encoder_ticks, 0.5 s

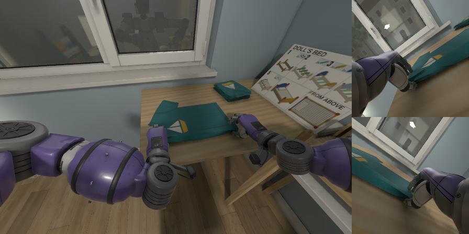R joints 100 92 -103 131 -29 -43 112, 490 -330 807, 57 0 -82, 82 0 57, 30, tips 15 25 124, 21 70 125, 4 69 125, -12 67 121. L joints 112 18 -113 126 -2 -107 111, 492 -16 808, 58 0 -82, -82 1 -58, 31, tips 15 -24 124, 21 -70 125, 3 -70 125, -13 -69 122. Torso joints 299. Base. Head -12 42. Camera 201 -17 1186, 72 -15 -67, -20 -98 0
3189,3095,874,3544,1717,1555,3320,30,15,25,124,21,70,125,4,69,125,-12,67,121,3324,2253,761,3484,2023,828,3311,31,15,-24,124,21,-70,125,3,-70,125,-13,-69,122,299,0,0,2048,1917,2531

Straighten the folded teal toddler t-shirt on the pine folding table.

3186,3114,877,3563,1720,1557,3314,29,15,25,125,21,69,125,4,70,125,-12,69,122,3324,2248,763,3503,2026,805,3310,30,15,-24,124,21,-70,125,4,-69,125,-13,-69,122,299,0,0,2048,1916,2531
